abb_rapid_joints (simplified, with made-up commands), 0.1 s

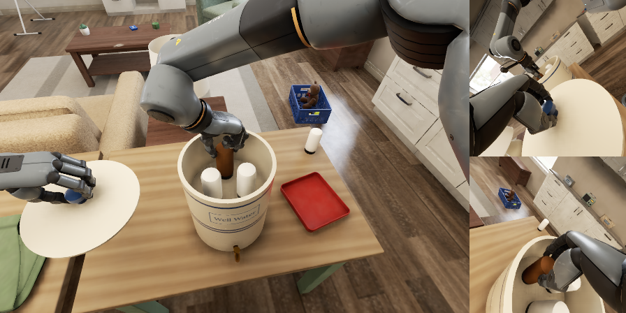R joints 124 17 -114 79 -75 84 -50, 505 58 272, 0 0 -100, 55 -83 0, 38, tips 15 20 123, 26 74 125, 6 75 124, -14 42 57. L joints -29 51 36 116 -67 85 107, 344 335 291, 19 -25 -95, -34 89 -30, 25, tips 17 -26 123, 25 -67 125, 6 -67 124, -14 -62 121. Torso joints 647. Camera 127 6 679, 65 4 -76, 7 -100 0
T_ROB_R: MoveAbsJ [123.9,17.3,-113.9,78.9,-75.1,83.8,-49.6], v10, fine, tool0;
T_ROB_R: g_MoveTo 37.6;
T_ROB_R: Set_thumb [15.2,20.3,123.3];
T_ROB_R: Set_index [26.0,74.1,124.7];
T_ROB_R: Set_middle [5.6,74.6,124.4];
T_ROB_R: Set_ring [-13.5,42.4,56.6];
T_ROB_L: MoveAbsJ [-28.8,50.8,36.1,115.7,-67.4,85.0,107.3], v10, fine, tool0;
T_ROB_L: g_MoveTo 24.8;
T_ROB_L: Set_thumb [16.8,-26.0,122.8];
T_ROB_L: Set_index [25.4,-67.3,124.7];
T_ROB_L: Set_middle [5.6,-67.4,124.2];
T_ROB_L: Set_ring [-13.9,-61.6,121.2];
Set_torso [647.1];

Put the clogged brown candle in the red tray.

T_ROB_R: MoveAbsJ [125.8,25.2,-112.5,91.5,-86.9,70.4,-64.9], v600, fine, tool0;
T_ROB_R: g_MoveTo 22.7;
T_ROB_R: Set_thumb [19.3,45.3,116.3];
T_ROB_R: Set_index [25.0,60.2,121.7];
T_ROB_R: Set_middle [5.6,61.0,120.3];
T_ROB_R: Set_ring [-13.4,42.3,56.7];
T_ROB_L: MoveAbsJ [-28.8,50.9,36.3,115.8,-67.2,85.0,107.5], v20, fine, tool0;
T_ROB_L: g_MoveTo 10.0;
T_ROB_L: Set_thumb [19.9,-51.3,114.8];
T_ROB_L: Set_index [23.4,-46.7,116.9];
T_ROB_L: Set_middle [5.6,-55.0,118.8];
T_ROB_L: Set_ring [-14.1,-62.1,121.2];
